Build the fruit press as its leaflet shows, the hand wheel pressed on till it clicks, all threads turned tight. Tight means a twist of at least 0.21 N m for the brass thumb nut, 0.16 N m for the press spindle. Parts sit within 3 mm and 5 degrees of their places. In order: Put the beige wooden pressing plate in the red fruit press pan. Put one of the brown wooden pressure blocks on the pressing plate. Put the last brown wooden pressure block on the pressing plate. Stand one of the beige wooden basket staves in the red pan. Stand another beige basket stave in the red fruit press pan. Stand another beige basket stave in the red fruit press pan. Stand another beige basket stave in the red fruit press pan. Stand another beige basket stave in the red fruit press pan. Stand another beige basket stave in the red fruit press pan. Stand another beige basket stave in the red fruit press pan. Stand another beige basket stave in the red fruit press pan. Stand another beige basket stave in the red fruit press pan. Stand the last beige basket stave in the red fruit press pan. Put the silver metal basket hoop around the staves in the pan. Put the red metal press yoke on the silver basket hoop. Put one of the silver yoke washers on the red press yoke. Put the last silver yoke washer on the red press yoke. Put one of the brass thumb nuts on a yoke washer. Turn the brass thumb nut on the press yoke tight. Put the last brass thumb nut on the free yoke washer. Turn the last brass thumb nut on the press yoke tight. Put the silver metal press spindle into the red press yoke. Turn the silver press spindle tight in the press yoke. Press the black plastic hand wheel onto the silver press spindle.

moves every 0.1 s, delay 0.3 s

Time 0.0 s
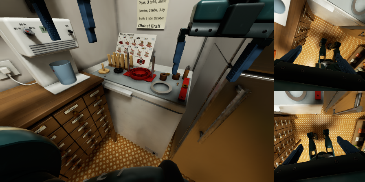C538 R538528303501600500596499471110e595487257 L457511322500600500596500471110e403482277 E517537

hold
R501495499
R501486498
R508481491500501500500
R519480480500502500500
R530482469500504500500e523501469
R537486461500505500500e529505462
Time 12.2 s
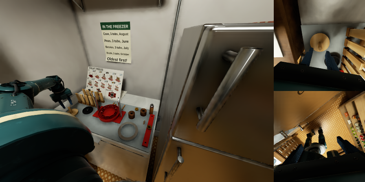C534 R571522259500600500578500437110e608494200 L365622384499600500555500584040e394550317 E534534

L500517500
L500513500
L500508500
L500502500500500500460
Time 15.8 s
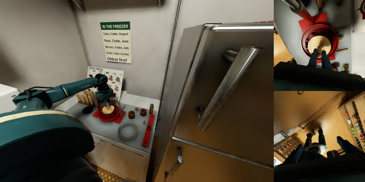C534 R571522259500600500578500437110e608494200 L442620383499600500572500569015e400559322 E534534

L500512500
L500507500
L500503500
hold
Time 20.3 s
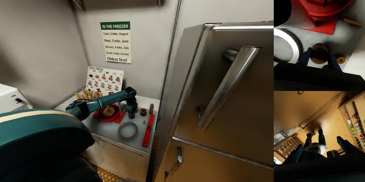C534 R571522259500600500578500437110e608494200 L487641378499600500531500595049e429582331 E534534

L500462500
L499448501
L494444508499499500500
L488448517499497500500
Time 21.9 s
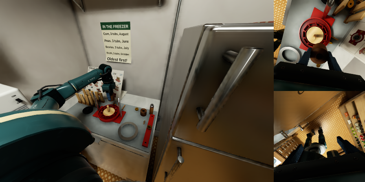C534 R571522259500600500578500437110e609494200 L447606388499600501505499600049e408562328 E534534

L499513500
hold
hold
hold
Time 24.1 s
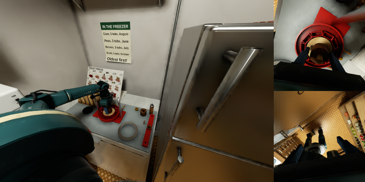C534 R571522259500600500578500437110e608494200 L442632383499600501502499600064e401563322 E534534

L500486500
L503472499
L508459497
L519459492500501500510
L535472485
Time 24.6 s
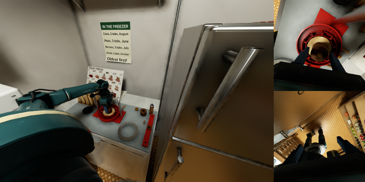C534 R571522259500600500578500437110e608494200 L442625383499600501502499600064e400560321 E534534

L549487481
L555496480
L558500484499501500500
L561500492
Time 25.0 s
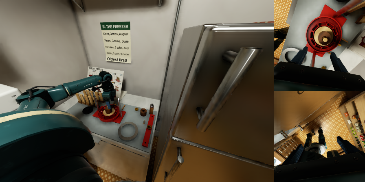C534 R571522259500600500578500437110e608494200 L457612377499600501503499600074e404561324 E534534

L561500503
L560500512
L557503518500501500500
L554510522
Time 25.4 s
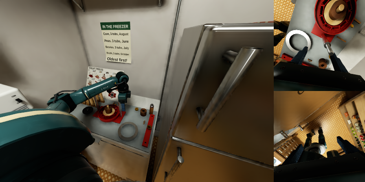C534 R571522259500600500578500437110e608494200 L480612373499600500504500600074e416570331 E534534

L545522521
L531537515
L517542509501501499500
L505534504
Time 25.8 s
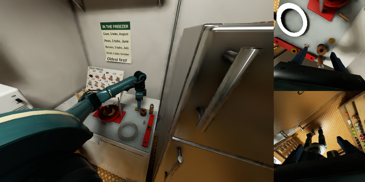C534 R571522259500600500578500437110e608494200 L506617382499600500505500600074e447575339 E534534

L499521501
hold
hold
hold
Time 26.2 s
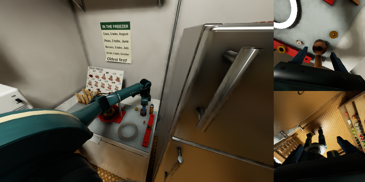C534 R571522259500600500578500437110e608494200 L511631385499600500506500600074e453578338 E534534

hold
L500510500
L500519501
L500523501e506510496
L499520501
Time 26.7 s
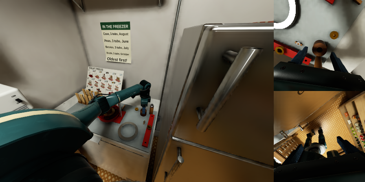C534 R571522259500600500578500437110e608494200 L511631385499600501506499600074e453579338 E534534

L499512500500499500500
L500503500500499501460
L501500500500500500460
L500500500500500500460
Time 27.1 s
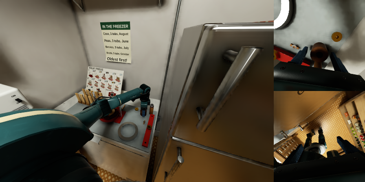C534 R571522259500600500578500437110e608494200 L511641385499600500506500600074e454582336 E534534

L499500500500500500460
L500500500500500500460
L500500500500500500490
L500498500500500500490
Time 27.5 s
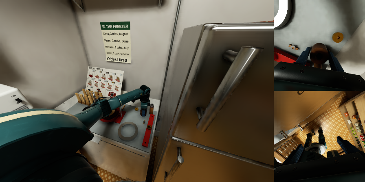C534 R571522259500600500578500437110e608494200 L511641385499600500505500600052e455582336 E534534

L500491500500500500490
L498481501
L492466504
L483456507
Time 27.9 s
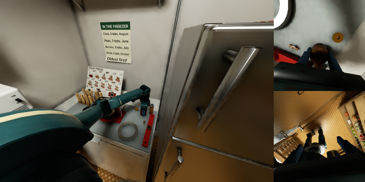C534 R571522259500600500578500437110e608494200 L511639385499600500505500600051e454582336 E534534

L469460512
L457469517
L449478519499499500500
L446484517
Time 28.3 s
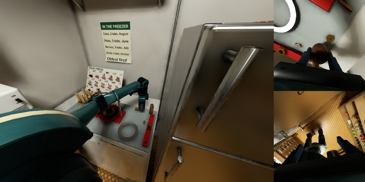C534 R571522259500600500578500437110e608494200 L503623388499600501505500600051e447575339 E534534

L444486510500499500500e463492493
L443486502e459493489
L443486493
L445486486500499500500
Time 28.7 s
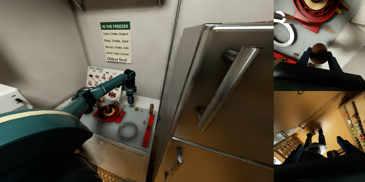C534 R571522259500600500578500437110e608494200 L479615395499600500504500600051e432570338 E534534

L448487480
L450489478
L461498482
L473508487
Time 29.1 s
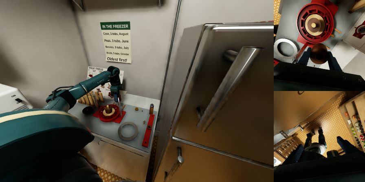C534 R571522259500600500578500437110e608494200 L455609389499600501503499600051e411564329 E534534

L486516493
L495518498
L499511500
hold
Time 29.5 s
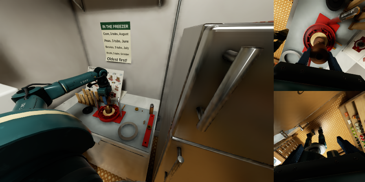C534 R571522259500600500578500437110e608494200 L442611383499600500503500600051e399556322 E534534

L501500500
hold
L500501500
L500504500
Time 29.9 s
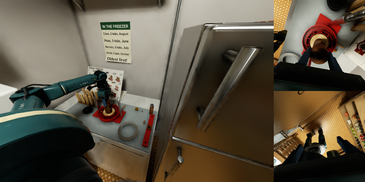C534 R571522259500600500578500437110e608494200 L442614383499600500503500600051e399556322 E534534

L500508500
L500514500
L500518500
L500514500
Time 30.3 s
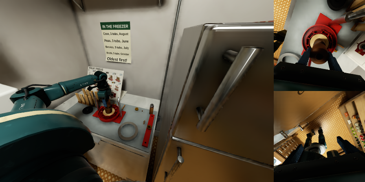C534 R571522259500600500578500437110e608494200 L442615383499600500503500600051e399557322 E534534

L500508500
hold
hold
hold
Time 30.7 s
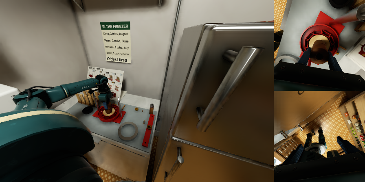C534 R571522259500600500578500437110e608494200 L442621383499600500503500600051e400559322 E534534

L500500500500500500513
hold
hold
hold
L500495500
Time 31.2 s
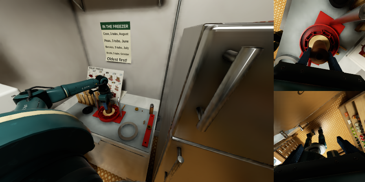C534 R571522259500600500578500437110e608494200 L442622383499600500503500600060e400559322 E534534

L500484500
L497469499
L492453498500501500500
L481453494500503500461
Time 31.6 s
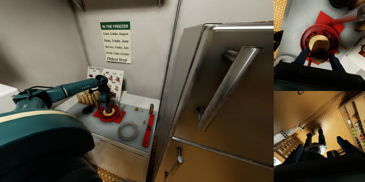C534 R571522259500600500578500437110e608494200 L442619383499600500503500600064e400558322 E534534

L466468489500505500500
L457484495500507500500
L456494513499509500500
L460500533499511500500
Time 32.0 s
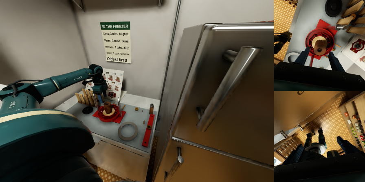C534 R571522259500600500578500437110e608494200 L434601380499600501507499600053e393546317 E534534

L466503547500512500500
L469511548501510501500
L479528539500508500500
L488535526500505501500
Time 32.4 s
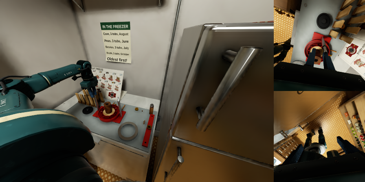C534 R571522259500600500578500437110e608494201 L419599389501600500521500598024e393546317 E534534

L496531512
L499522504
L500512501
L500504500500501501500
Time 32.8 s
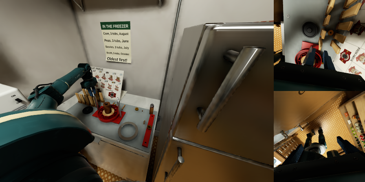C534 R571522259500600500578500437110e608494200 L410611403501600500531500595025e408560328 E534534

hold
hold
L500505501
L500511501500499500500
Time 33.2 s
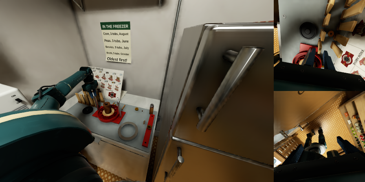C534 R571522259500600500578500437110e608494200 L410615403499600500531501595025e408561328 E534534

L500513501
L500512501
L500507500
L500502500500500500475
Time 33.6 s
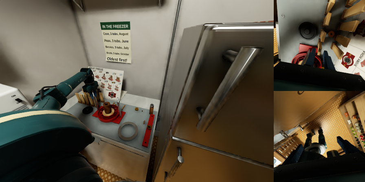C534 R571522259500600500578500437110e608494200 L410618404499600500531501595025e409562329 E534534

hold
hold
hold
hold
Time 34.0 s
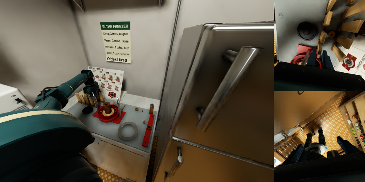C534 R571522259500600500578500437110e608494200 L409620404499600500531500595011e410563329 E534534

hold
L500498500
L500491500
L500481499
L500464498
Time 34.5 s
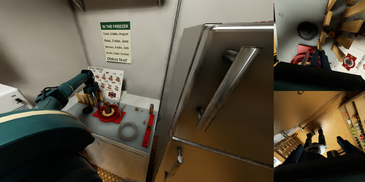C534 R571522259500600500578500437110e608494200 L410620404499600500531501595008e410563329 E534534

L499452495500501499500
L496452485500502499500
L494459473500504500500
L494475463500506500500
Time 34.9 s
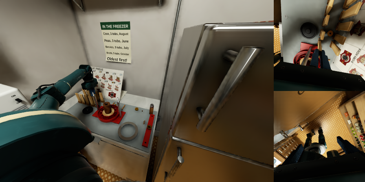C534 R571522259500600500578500437110e608494200 L409605403500600500531500595008e407558328 E534534

L501490458500507500500
L521498459499509500500
L540501464498510499500
L549505470499510499500
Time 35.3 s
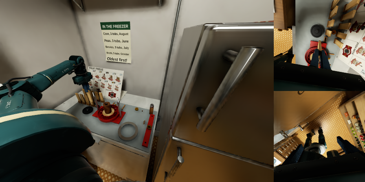C534 R571522259500600500578500437110e608494200 L408593389499600501539499592008e392543315 E534534

L550510475499510499500
L540522481499508499500
L526532488500505499500
L513532494
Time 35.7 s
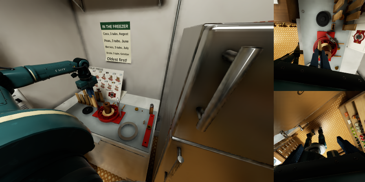C534 R571522259500600500578500437110e608494200 L427595375499600500552500585008e390535311 E534534

L504524498
L501512499
hold
L500500500
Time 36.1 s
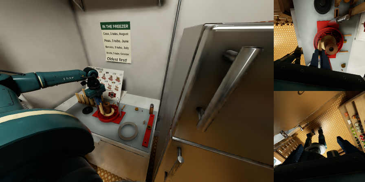C534 R571522259500600500578500437110e608494200 L434606372500600500556500583008e391538312 E534534

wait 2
L498502500500501500500
L496503499
L496502498
L498501499
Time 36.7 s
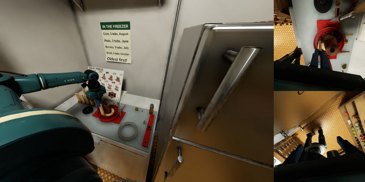C534 R571522259500600500578500437110e608494200 L434608372500600500556500583008e391539312 E534534

L500503500
L501506500
L500509500
L500511500
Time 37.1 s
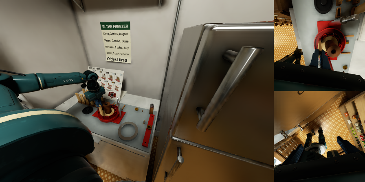C534 R571522259500600500578500437110e608494200 L433609371500600500557500582008e390537312 E534534

L500510500
L500506500
L500503500
hold
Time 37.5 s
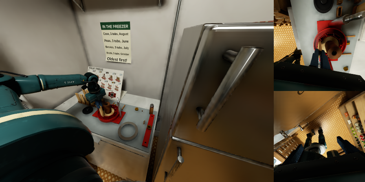C534 R571522259500600500578500437110e608494200 L433614371499600501557500582008e391539313 E534534

hold
L500501500500501500510
L500501500500501500506
hold
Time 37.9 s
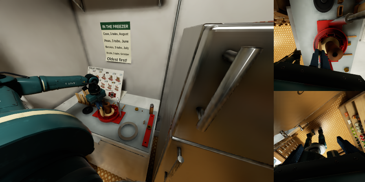C534 R571522259500600500578500437110e608494200 L433615372500600500557500582008e391539313 E534534

hold
L500498500
L500489500
L498479499500500500511
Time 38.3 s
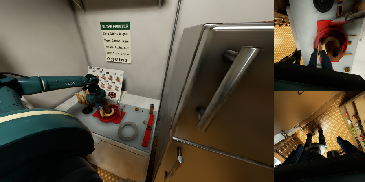C534 R571522259500600500578500437110e608494200 L433615371500600500558500582014e391539313 E534534

L488468497
L474461494e492471480
L461462491e491465472
L451465489e492465468
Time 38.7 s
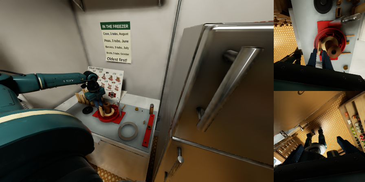C534 R571522259500600500578500437110e608494200 L432608371500600500558500582022e390537312 E534534

L447466488
L448468489
L454474490
L463484492
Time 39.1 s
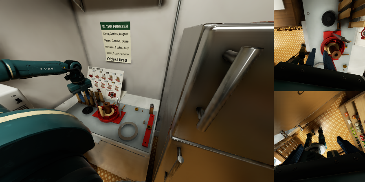C534 R571522259500600500578500437110e608494200 L411590366500600501557499582025e386520297 E534534

L477499495
L489510498
L496509500
hold
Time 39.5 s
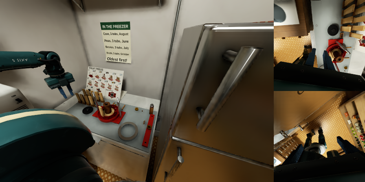C534 R571522259500600500578500437110e608494200 L395583362500600501558499582025e385515289 E534534

L500501500
hold
hold
L500500500500499500500
B499501499
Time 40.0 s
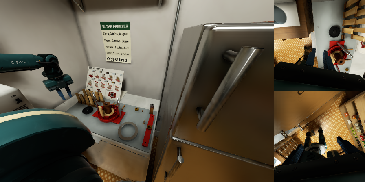C534 R571522259500600500578500437110e608494200 L394585362500600500557500582025e385516289 E534534

B498505495
L500500500 B496511489
B494517483
B492522478
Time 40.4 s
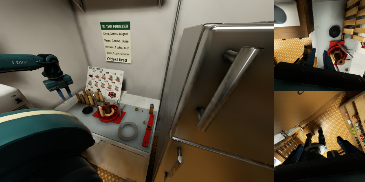C534 R571522259500600500578500437110e608494200 L394585362500600500557500582025e385516290 E534534

B491526473
B490530469
B489533467
B488535465
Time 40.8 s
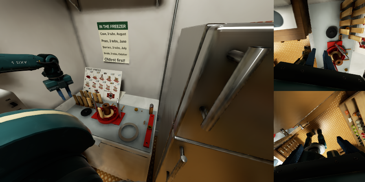C534 R571522259500600500578500437110e608494200 L394585362500600500557500582025e385516289 E534534

B488536464
B488535464
B488534465
B489532467
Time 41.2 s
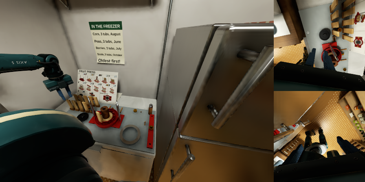C534 R571522259500600500578500437110e606494199 L394585362500600500557500582025e384516291 E534534

B490530470
B491526474
B493522478
B494517482
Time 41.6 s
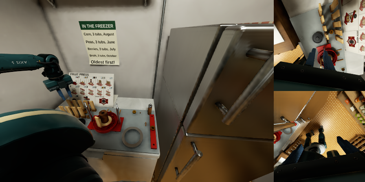C534 R571522259500600500578500437110e607494199 L394585362500600500557500582025e384516291 E534534

B496511488
B498505494
hold
hold
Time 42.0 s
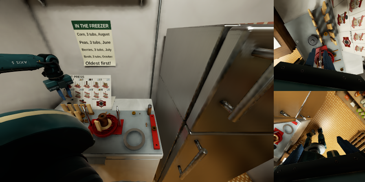C534 R571522259500600500578500437110e608494200 L394586362500600500557500582025e385516289 E534534

hold
hold
L500499500
L500493500500499500500
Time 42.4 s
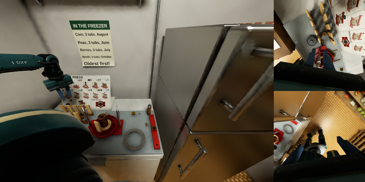C534 R571522259500600500578500437110e608494200 L394585362500600500557500582025e385516289 E534534

L500488500500497500500
L500497500500491500500
L500513500500483500500
L499534500500474500500
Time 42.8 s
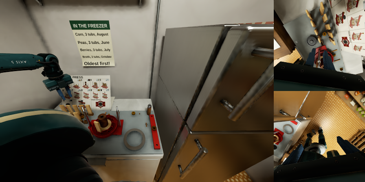C534 R571522259500600500578500437110e608494200 L394583362500600500556500583025e385515289 E534534

L499549501500468500500
L499555500500469500500
L499553500500475500500
L499540500500486500500
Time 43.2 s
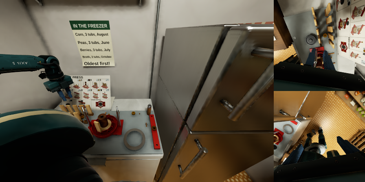C534 R571522259500600500578500437110e608494200 L394589362500600501534500594025e386515290 E534534

L500526500
L500512500
hold
L500500500
